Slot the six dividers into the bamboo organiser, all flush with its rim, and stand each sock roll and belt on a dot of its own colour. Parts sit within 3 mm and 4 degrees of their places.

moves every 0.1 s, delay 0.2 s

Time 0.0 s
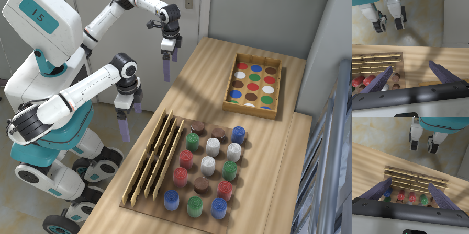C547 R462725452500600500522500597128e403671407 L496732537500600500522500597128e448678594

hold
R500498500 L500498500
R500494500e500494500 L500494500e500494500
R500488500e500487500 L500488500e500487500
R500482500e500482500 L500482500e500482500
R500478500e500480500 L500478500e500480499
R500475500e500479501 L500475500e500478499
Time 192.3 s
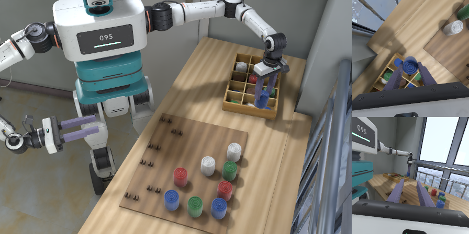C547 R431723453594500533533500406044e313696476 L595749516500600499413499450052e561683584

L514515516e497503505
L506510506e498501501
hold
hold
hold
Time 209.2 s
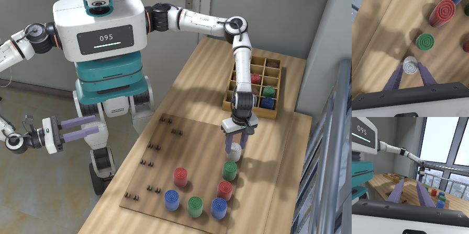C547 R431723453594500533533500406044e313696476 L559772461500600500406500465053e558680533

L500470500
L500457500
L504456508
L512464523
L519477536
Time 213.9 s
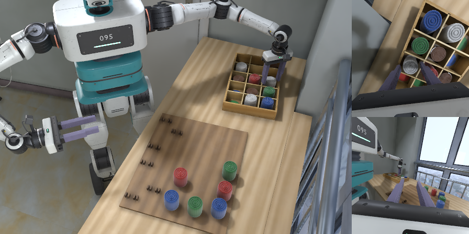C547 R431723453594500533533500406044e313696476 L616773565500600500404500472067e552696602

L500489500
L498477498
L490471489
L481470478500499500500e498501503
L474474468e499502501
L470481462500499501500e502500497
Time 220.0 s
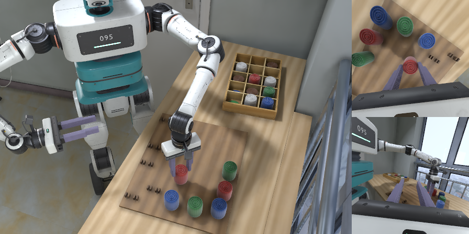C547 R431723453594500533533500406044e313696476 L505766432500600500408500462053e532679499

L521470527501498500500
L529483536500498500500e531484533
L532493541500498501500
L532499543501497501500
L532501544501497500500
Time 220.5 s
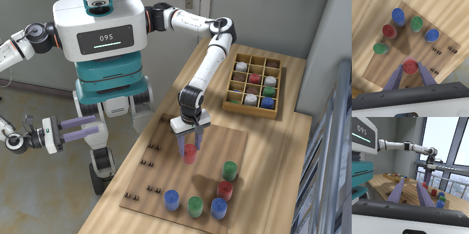C547 R431723453594500533533500406044e313696476 L514749444500600499409500460053e542668510

L531501545501498500500
L530500545501498500500
L529500545501497500500
L529500545501497500500
L529501546501498500500
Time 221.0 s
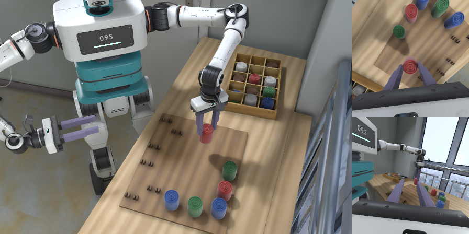C547 R431723453594500533533500406044e313696476 L532749469500600499411499455053e558669535

L528501547501498500500
L527500547501497500500
L526500547
L525500547501498500500
L525500548501497500500
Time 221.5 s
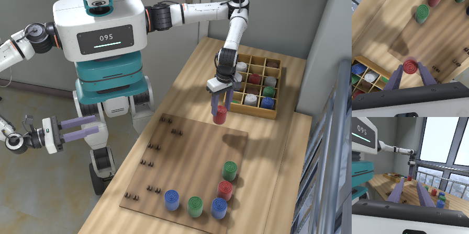C547 R431723453594500533533500406044e313696476 L547749494500600499413499451053e564676565

L524500548501497499500
L524500548501498499500e482527544
L523500549501498500500e478530542
L522500549501497500500e476525538
L521500550501497500500e475512536
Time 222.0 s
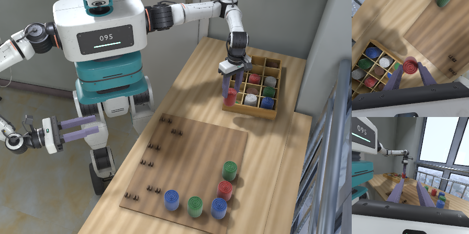C547 R431723453594500533533500406044e313696476 L560749520500600499415499447053e557690593

L521500550501498500500e474498536
L521500550501498500500e474489534
L520500551501497499500e473482532
L519500551501497499500
L518499551501498500500
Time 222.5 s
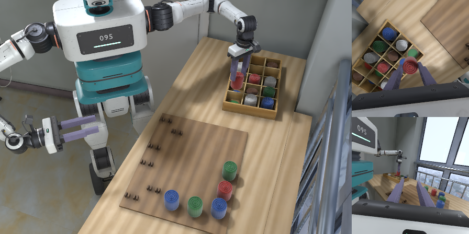C547 R431723453594500533533500406044e313696476 L572749548499600499418499443053e543695614

L517500551501498500500e475491520
L516500551501497500500e475488519
L515500551e478494515
L515500551500498499500e480499512
L514500552500497499500e482498510
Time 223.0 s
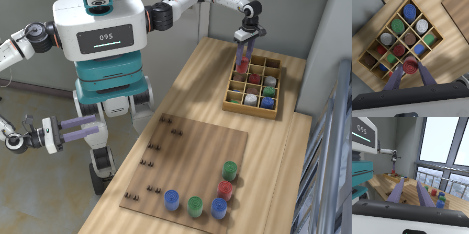C547 R431723453594500533533500406044e313696476 L581749576499600500421499439053e528689627

L513501553501497500500e486500507
L512504551501498500500
L511508546501498500500
L508513534
L504516520501499499500
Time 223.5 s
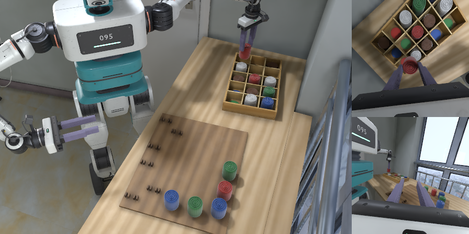C547 R431723453594500533533500406044e313696476 L589750605499600499423499436053e520689632

L502511508
L501503502
hold
hold
hold
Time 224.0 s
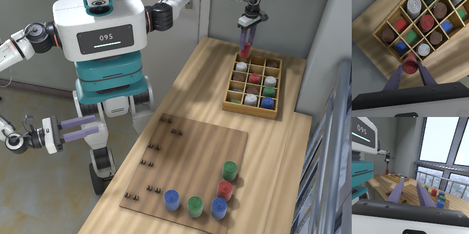C547 R431723453594500533533500406044e313696476 L591755612500600500424500435053e518690633

L499509499
L498519499e500512499
L499525500
L500527500
L500526500
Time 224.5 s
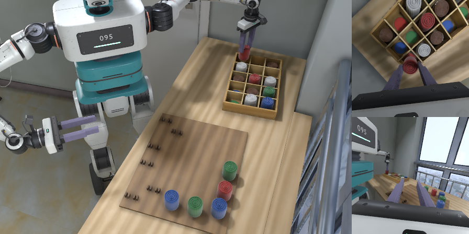C547 R431723453594500533533500406044e313696476 L590761612500600500424500435053e518692633

L500523500
L500516500
L500510500
L500505500
hold
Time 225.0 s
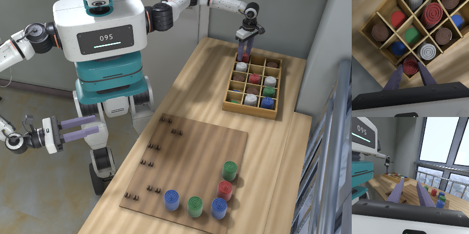C547 R431723453594500533533500406044e313696476 L590773612500600500424500435053e518696632

hold
L500502500500500500514
hold
hold
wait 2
L500499500
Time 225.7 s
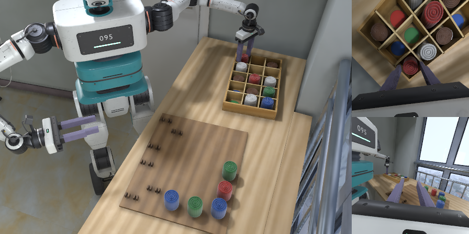C547 R431723453594500533533500406044e313696476 L590774612500600500424500435067e518697632

hold
hold
L500489500e500500500
L500477497
L497469485
L493468471
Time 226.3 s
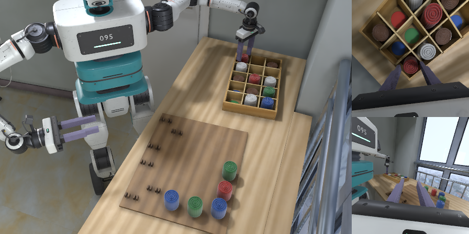C547 R431723453594500533533500406044e313696476 L590770612500600500424500435067e518697632

L491474459e507493498
L490481452500499501500e511499495
L489487448
L489490447
L489492448e520500489
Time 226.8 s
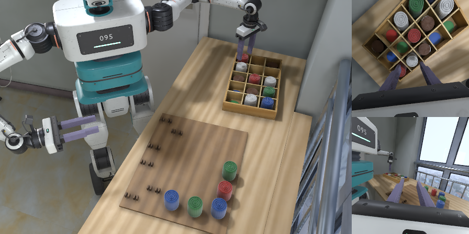C547 R431723453594500533533500406044e313696476 L586756592500600501425501434067e521692631

L489492448499500500500e523500486
L489493447e526500482
L488494446e528500479
L489495446
L489496447
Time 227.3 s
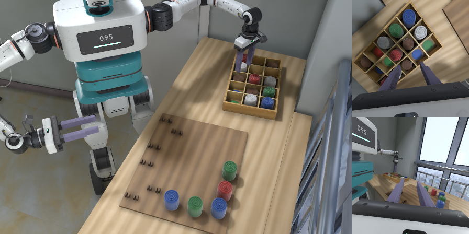C547 R431723453594500533533500406044e313696476 L580752563500600500425501434067e533691624

L488497447499499500500
L488498447e529494465
L489498447e528495461
L489499447e526494458
L489500447
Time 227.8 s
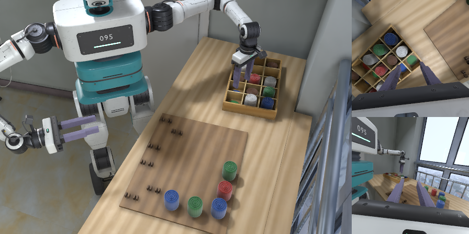C547 R431723453594500533533500406044e313696476 L572750531500600500425500433067e552687603

L489501447
L489502446500499500500
L489503447
L489503446499500500500
L489504447e504492450
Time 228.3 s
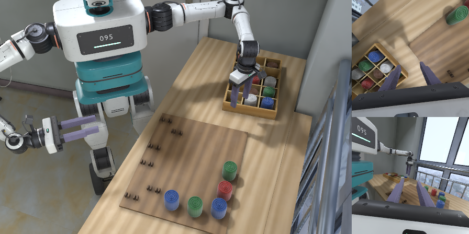C547 R431723453594500533533500406044e313696476 L567751504500600501426501433067e562683582

L489505447
L489505447
L488507447
L489508447499499500500
L490509447
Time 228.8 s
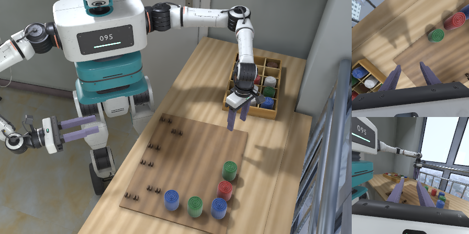C547 R431723453594500533533500406044e313696476 L560753475500600501426500433067e564680552

L490511448
L490514450
L491516454
L493517465
L496516478
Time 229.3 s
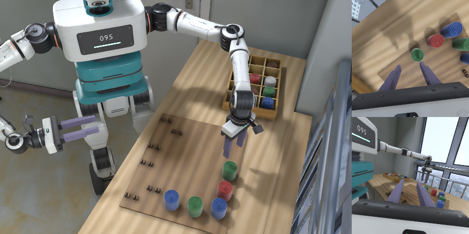C547 R431723453594500533533500406044e313696476 L554760446499600501427500432067e554682523

L500510490
hold
L501500500
hold
L500501500
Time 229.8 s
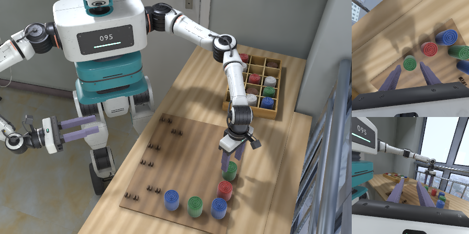C547 R431723453594500533533500406044e313696476 L552765438499600500427500432067e546686512

L500507501
L500515502
L501517502
L500515501
L500509500
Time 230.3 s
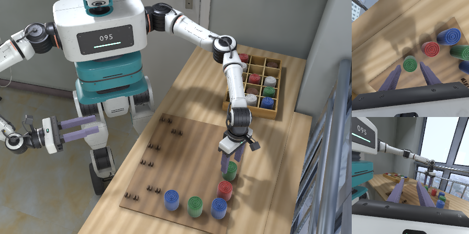C547 R431723453594500533533500406044e313696476 L552769439500600500427500432067e546688512

hold
hold
hold
L500500500500500500484
hold
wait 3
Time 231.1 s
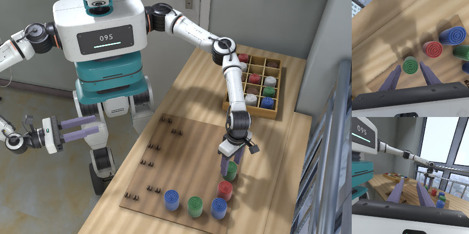C547 R431723453594500533533500406044e313696476 L552773439500600500427500432067e546690512

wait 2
L500500500500500500497
L500500500500500500497
L500500500500500500497
hold
L500494500
L500484500e502488501
L500471500
L499459500
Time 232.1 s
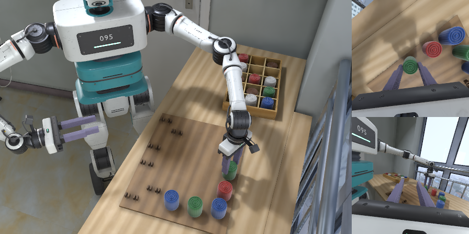C547 R431723453594500533533500406044e313696476 L552771439500600500427500432053e546689512

L501457508
L504463523500499500500
L506475537
L508487546
L508495550
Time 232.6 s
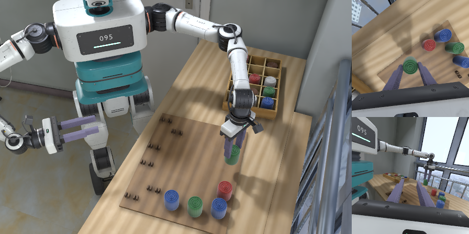C547 R431723453594500533533500406044e313696476 L553751445500600499427500432053e551679519

L508499552
L508501552501499500500
L508501552
L509500552
L509500552
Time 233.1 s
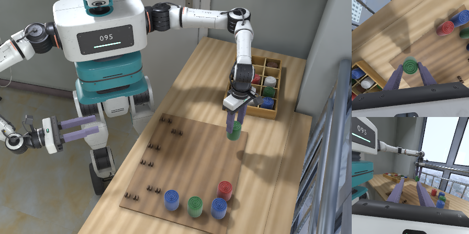C547 R431723453594500533533500406044e313696476 L558749473501600499428500431053e562678546

L508501552
L508501552501499501500
L508501552
L508500552
L509500552
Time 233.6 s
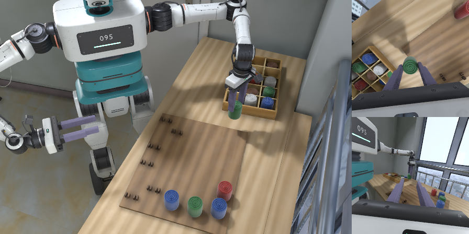C547 R431723453594500533533500406044e313696476 L563749501500600499428499430053e563682574

L509501552e480512545
L508503550e478512542
L507507548501499500500e476512538
L506511540
L504515525
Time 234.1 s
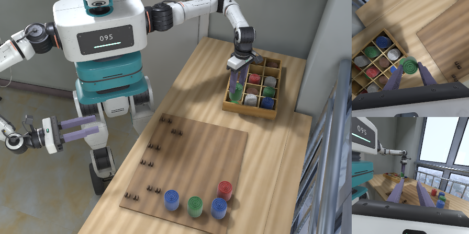C547 R431723453594500533533500406044e313696476 L567750530500600499428500430053e553688601

L502513513
hold
L500501501
L500500500
hold
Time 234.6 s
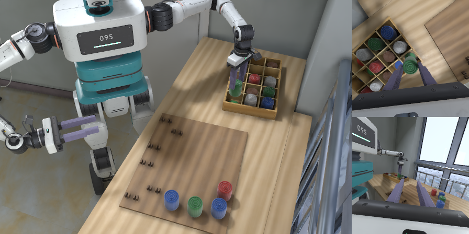C547 R431723453594500533533500406044e313696476 L569755539500600500429500430053e546690611

L501505500
L501514499
L501522499
L501526500
L500526500e501500499
L500524500e501501499
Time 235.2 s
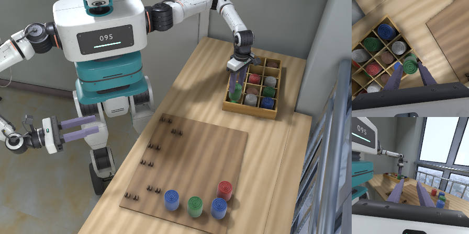C547 R431723453594500533533500406044e313696476 L569762539500600500429500430053e547689611

L500519499e502502497
L500514500
L500508500
hold
hold
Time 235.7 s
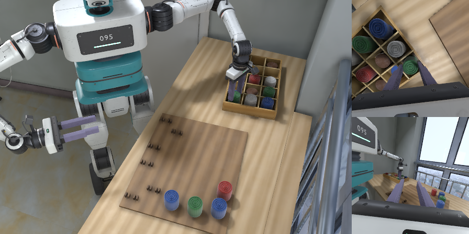C547 R431723453594500533533500406044e313696476 L570773539500600500429500430053e548689609

hold
L500501500500500500514
hold
hold
hold
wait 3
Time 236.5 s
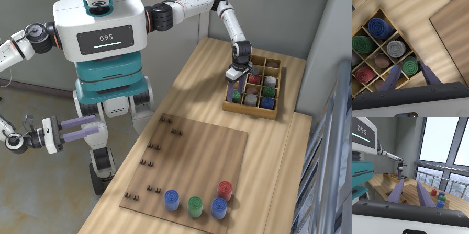C547 R431723453594500533533500406044e313696476 L569774539500600500429500430067e548689609

hold
L500489500
L499478498
L493473486
L485474473499501500500
L480482462499502499500
L476492456499502499500
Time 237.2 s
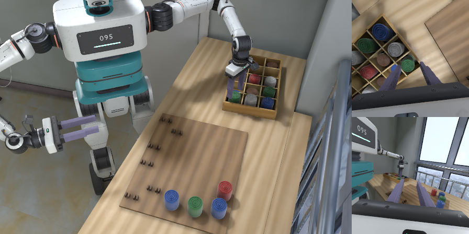C547 R431723453594500533533500406044e313696476 L567764535501600500429500430067e548689609

L475498454499502500500
L475500454499502500500
L475500454499502499500
L475500454499502499500
L475500453498502499500
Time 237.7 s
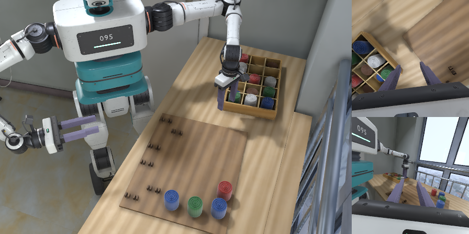C547 R431723453594500533533500406044e313696476 L554761511502600498426500433067e559685589

L475499453498502499500e506490448
L475499453498502499500e502489447
L475500453498502500500e498491448
L475500454499502500500e494495448
L475499454498502499500e490495449
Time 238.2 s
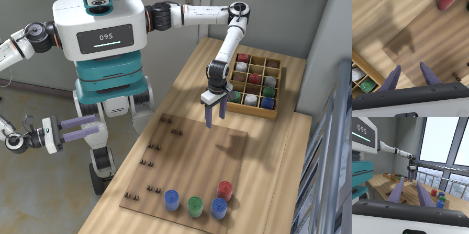C547 R431723453594500533533500406044e313696476 L540761485504600496424501435067e564680560

L474500454498502499500e487495452
L475500454498502499500
L475499453498502499500
L475499453498502499500
L475500454498502499500
